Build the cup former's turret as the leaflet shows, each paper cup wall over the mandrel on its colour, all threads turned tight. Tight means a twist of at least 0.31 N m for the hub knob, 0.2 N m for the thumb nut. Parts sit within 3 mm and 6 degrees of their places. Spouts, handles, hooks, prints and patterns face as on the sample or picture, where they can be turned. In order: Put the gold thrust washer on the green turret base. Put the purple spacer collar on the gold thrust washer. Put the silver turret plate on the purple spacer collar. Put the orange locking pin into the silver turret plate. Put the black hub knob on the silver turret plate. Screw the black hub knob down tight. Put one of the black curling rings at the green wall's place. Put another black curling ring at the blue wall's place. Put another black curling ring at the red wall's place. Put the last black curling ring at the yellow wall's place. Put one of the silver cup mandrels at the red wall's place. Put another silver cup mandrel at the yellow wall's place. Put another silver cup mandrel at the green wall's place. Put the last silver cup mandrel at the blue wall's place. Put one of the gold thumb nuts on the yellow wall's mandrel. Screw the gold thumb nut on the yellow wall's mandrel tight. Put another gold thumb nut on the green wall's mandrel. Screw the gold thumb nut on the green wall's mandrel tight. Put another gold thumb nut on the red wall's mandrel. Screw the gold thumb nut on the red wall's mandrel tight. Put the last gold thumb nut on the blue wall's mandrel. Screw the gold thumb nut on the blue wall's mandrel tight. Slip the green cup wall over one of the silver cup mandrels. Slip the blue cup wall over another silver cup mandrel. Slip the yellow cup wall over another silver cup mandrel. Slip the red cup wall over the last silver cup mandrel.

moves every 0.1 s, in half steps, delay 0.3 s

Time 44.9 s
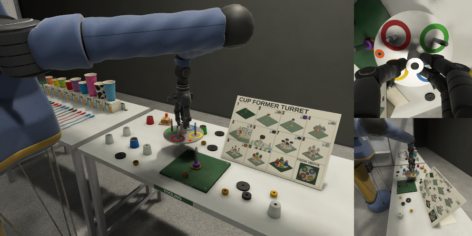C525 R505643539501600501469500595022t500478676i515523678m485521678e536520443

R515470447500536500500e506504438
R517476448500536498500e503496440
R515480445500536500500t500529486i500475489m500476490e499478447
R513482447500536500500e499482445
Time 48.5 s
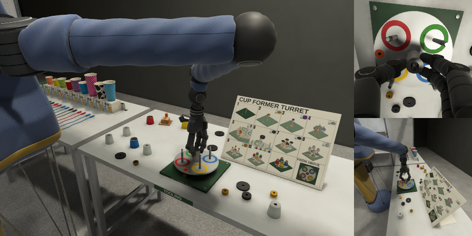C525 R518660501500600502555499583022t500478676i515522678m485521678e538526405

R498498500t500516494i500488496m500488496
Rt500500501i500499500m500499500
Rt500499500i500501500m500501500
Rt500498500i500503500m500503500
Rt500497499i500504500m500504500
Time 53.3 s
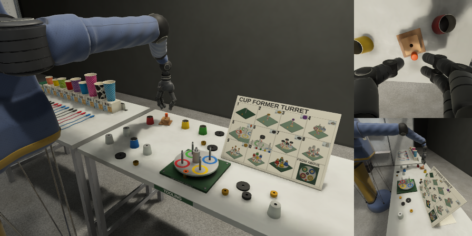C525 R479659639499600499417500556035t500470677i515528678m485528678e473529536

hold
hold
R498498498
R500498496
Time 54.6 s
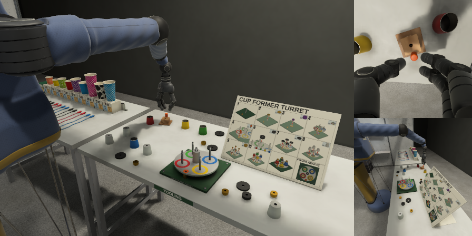C525 R479661639500600500417500556027t500474677i515524678m485524678e472531537

R498526498t500504499i500496499m500496499
R496526500t500498501i500501501m500501501
R496520500t500498501
R496508500
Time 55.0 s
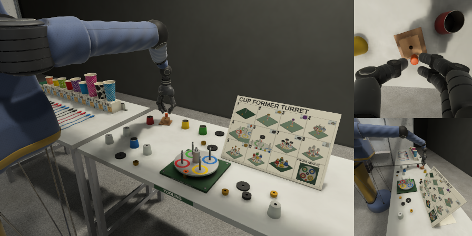C525 R479666639500600500417500556019t500479676i515520677m485520677e472535537

hold
hold
hold
Rt500504500i500495500m500495500
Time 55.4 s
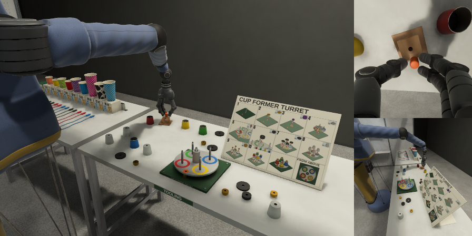C525 R479671639500600500417500556022t500477676i515521678m485521678e470539538

R498498498t500505500
Rt500505500i500494500m500494500
Rt500505500i500494500m500494500
Rt500505500i500494500m500494500
Rt500500499i500499500m500494500
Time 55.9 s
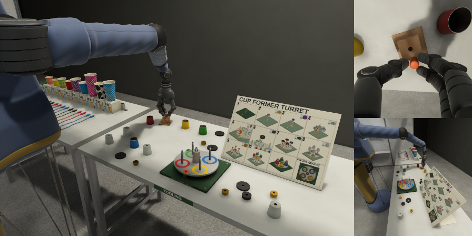C525 R479671639500600500417500556014t500481677i515517678m485517678e470539538

Rt500502499i500497499m500498499
Rt500506497i500495497m500496497
Rt500510496i500493497m500495497
Rt500508497i500495498m500496498
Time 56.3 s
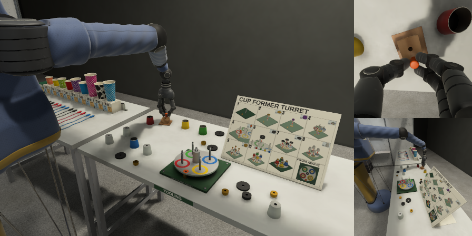C525 R479670639500600500417500556009t500482677i515514679m485513679e470539538

R496494498i500495498
R496484498m500495498
R498470498i500494498
R498446498
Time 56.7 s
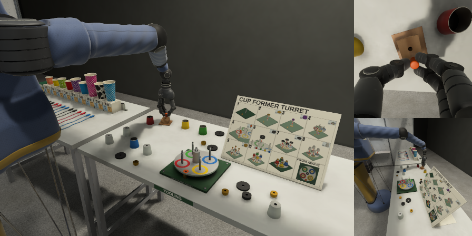C525 R479671639500600500417500556007t500484676i515513678m485513678e470539538

R499426494t500507498
R501418478t500508498m500494498e522444487
R503424460t500508497i500493498
R508442436t500509497
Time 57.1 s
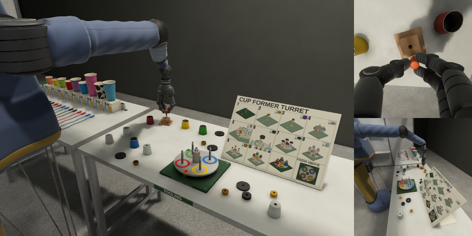C525 R479663639500600500417500556007t500484676i515513678m485513678e472535537

R513464415498498500500t500509496i500492497m500493497
R516472401
R517480393e576470423
R516482391e573474418
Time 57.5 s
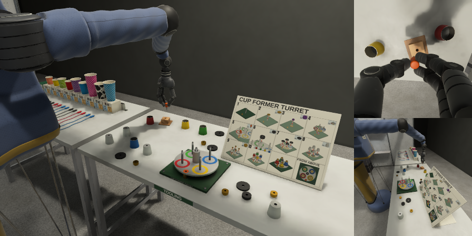C525 R480649629500600501417500556006t500485676i515514678m485513678e483521529

R514484389e567478420
R516480391e563480419
R516484389e559484419
R518484389e557484412
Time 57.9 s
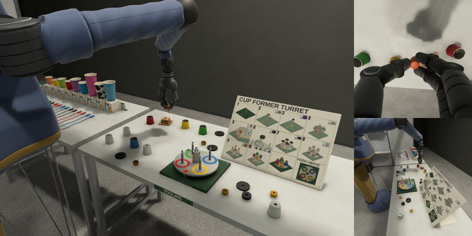C525 R484645607501600501417500556006t500485676i515513678m485513678e501514511

R518484389e553488412
R518484391e550490409
R516486391e543490413
R516484389e539490410
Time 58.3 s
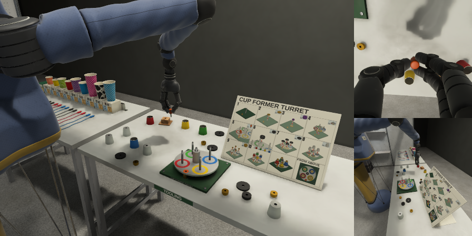C525 R488642583501600501417500556006t500485676i515513678m485513678e515508492

R515482393e538492406
R518484391e534494404
R518484389e531494399
R516484389e530498393
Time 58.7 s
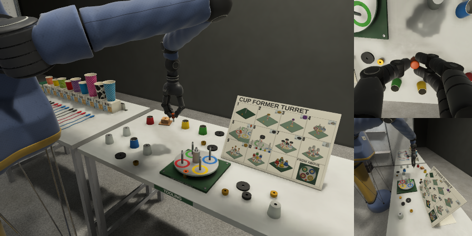C525 R492639560500600501417500556006t500485676i515513678m485513678e525505472

R516482391e526500392
R518482391e519500394
R517484393e516504389
R516484391e513508383
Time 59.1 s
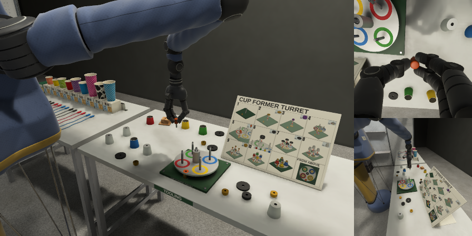C525 R496636537500600501417500556006t500485676i515513678m485513678e532503450

R516484391e509512378
R516490391e503516381
R515500395
R514518401
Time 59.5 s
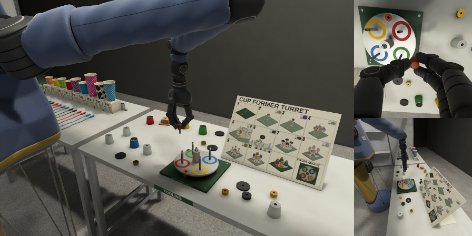C525 R500633514500600501417500556006t500485676i515513678m485513678e535503425

R513538413
R508562433
R505578456e500538470
R501582476e502534496
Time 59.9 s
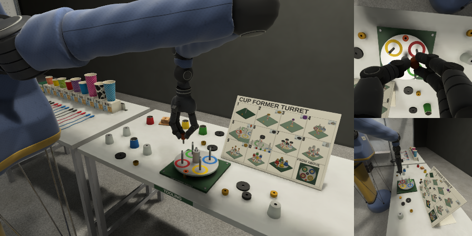C525 R504635492500600501417500556006t500485676i515513678m485513678e536508400

R499574490e505530507
R497556496e505526505
R498534498e502526498
R498514500e500528486
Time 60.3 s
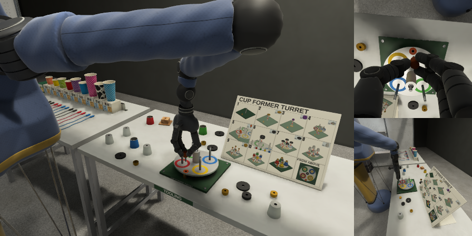C525 R506652483500600499417500556006t500485676i515513678m485513678e535516393

R496502500
hold
hold
hold
